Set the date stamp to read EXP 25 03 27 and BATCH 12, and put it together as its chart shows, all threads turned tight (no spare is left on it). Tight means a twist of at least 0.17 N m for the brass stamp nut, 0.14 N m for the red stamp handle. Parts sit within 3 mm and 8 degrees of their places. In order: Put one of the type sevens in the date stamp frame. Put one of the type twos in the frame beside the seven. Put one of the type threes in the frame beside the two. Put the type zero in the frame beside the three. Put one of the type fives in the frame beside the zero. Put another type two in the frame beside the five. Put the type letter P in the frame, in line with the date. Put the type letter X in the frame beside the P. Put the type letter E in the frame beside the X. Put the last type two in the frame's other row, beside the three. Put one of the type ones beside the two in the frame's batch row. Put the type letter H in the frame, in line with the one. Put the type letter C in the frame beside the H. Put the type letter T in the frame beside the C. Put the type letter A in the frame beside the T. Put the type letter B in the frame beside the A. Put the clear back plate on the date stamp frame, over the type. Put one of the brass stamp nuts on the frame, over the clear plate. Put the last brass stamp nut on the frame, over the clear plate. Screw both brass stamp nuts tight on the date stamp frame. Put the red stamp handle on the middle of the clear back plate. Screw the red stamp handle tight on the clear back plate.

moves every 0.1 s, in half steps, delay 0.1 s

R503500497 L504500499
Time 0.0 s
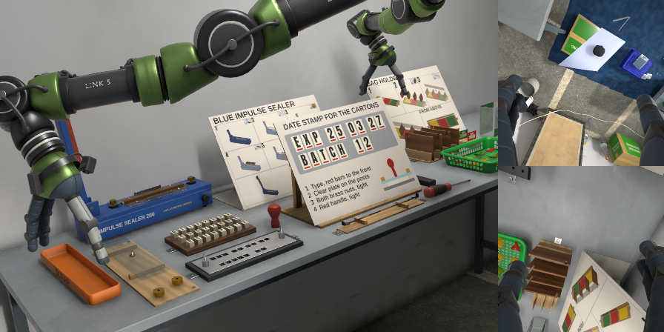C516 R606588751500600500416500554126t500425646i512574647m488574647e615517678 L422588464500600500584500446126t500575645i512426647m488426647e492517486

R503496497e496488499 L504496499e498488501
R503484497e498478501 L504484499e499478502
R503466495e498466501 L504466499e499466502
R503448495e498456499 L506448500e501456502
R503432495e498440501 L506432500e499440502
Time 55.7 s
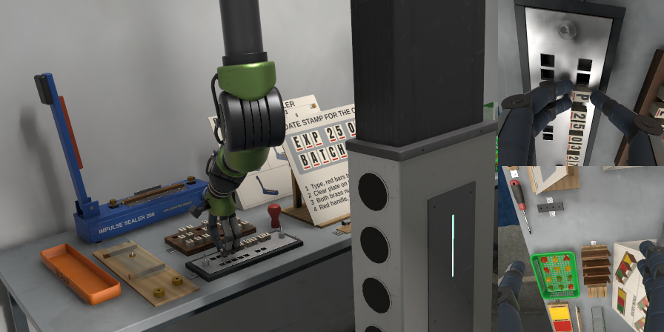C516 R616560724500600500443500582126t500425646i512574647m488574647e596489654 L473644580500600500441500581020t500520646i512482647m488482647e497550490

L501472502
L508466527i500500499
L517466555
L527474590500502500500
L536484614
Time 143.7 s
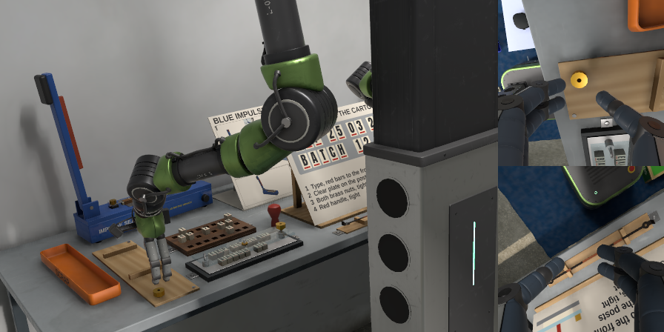C516 R586614621500599486401498484037t500472645i512527647m488527647e595550545 L439637538501600501460500591035t500526646i512474647m488474647e517549486

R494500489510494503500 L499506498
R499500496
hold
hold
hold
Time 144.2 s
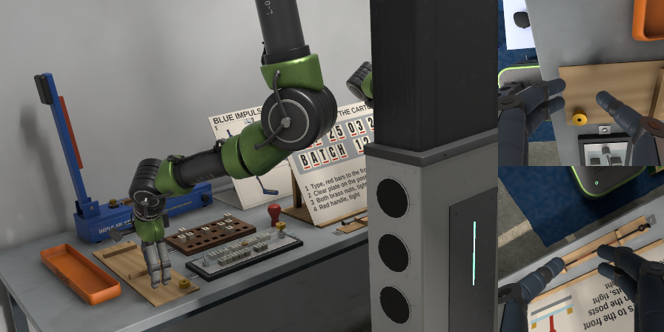C516 R585614619499600494402498479037t500472645i512527647m488527647e599548538 L439638537500600500456499590035t500526646i512474647m488474647e517549486

hold
hold
R500502497
hold
hold
R502502499
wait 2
L516504508500508500500
L529506515500516500500
L545508526500524500500
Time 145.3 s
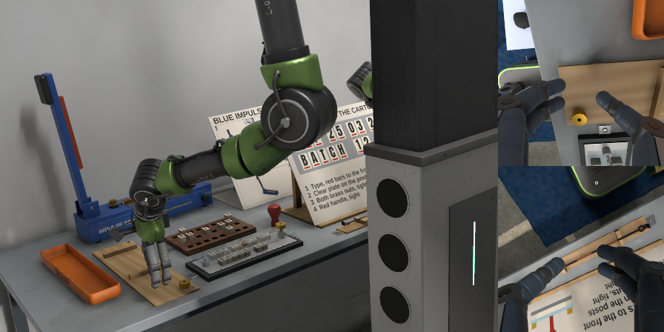C516 R585614618499600494402498479037t500472645i512527647m488527647e599548538 L439638538500600500458500591035t500526646i512474647m488474647e517549486

L553508529500528500500
L559510533500526500500
L560516532500522500500
L548526526
L534538517
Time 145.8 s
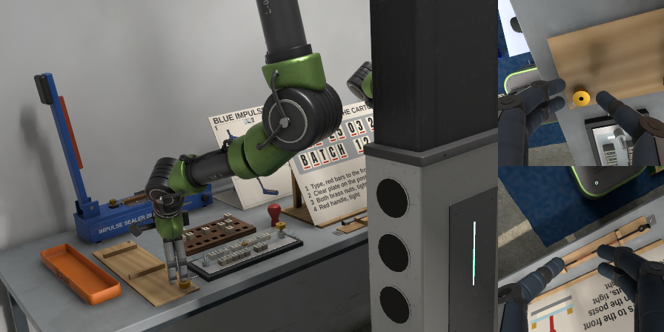C516 R585614619499600494402498479037t500472645i512527647m488527647e599548538 L449640544499600500473500596035t500526646i512474647m488474647e518548483

L516540508
L505536503502502499500
L501524502
hold
L502506499
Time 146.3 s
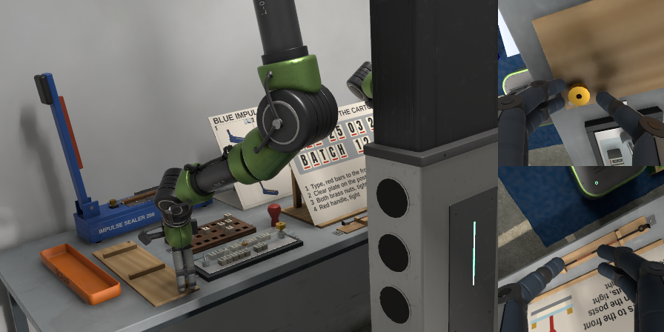C516 R585614619499600494402498479037t500472645i512527647m488527647e599548538 L452646546500600500475500597035t500526646i512474647m488474647e516549482

hold
hold
R484508492501482502500 L500504497t500495500i500505500m500505500
R466514486500462503500 Lt500494500i500506500
R438520482499434506500 Lt500494500i500506500m500505500
R417522481498414507500 Lt500494500i500506500m500505500
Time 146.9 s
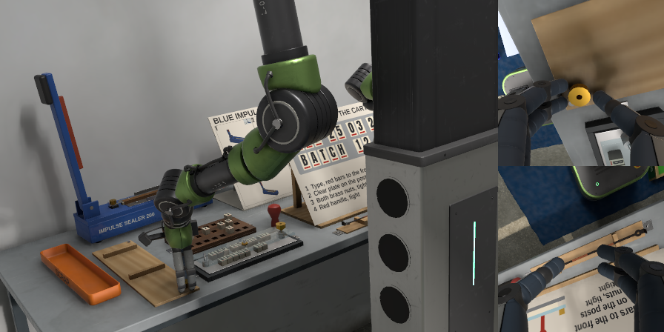C516 R582615618499600494405497469037t500472645i512527647m488527647e600548537 L452647545500600500475500597026t500522646i512478647m488478647e516549483

R397526479498398507500 Lt500494500i500506500m500505500
R386526477496388508500 Lt500494500i500506500m500505500
R378528476496382508500 Lt500499500i500506500m500505500
R373528474496382508500 Li500501499m500503500
R371528471499384508500 Lt500495498i500504498m500502499
